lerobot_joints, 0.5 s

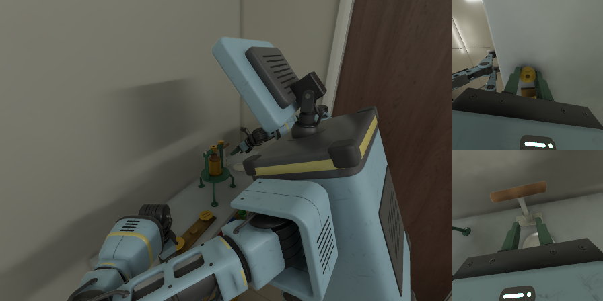R joints 127 67 -120 111 -139 35 64, 604 -344 108, 76 13 -64, 17 -99 0, 33. L joints 97 69 -88 124 -103 82 137, 391 319 15, 0 0 -100, 99 -15 0, 30. Torso joints 426. Base. Camera -58 530 636, 58 -70 -43, -78 -63 -3
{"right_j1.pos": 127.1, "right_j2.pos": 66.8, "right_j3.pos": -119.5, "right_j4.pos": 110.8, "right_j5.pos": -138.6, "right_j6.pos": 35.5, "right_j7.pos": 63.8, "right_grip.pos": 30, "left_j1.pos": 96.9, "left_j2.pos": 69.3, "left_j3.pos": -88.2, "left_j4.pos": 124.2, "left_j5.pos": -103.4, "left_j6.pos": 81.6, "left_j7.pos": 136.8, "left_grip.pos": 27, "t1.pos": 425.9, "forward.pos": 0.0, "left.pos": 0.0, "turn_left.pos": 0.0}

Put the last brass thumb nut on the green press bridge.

{"right_j1.pos": 127.1, "right_j2.pos": 66.8, "right_j3.pos": -119.6, "right_j4.pos": 110.8, "right_j5.pos": -138.6, "right_j6.pos": 35.5, "right_j7.pos": 63.9, "right_grip.pos": 30, "left_j1.pos": 100.3, "left_j2.pos": 68.4, "left_j3.pos": -85.0, "left_j4.pos": 125.6, "left_j5.pos": -99.0, "left_j6.pos": 86.5, "left_j7.pos": 138.4, "left_grip.pos": 21, "t1.pos": 425.9, "forward.pos": 0.1, "left.pos": 0.0, "turn_left.pos": 0.0}
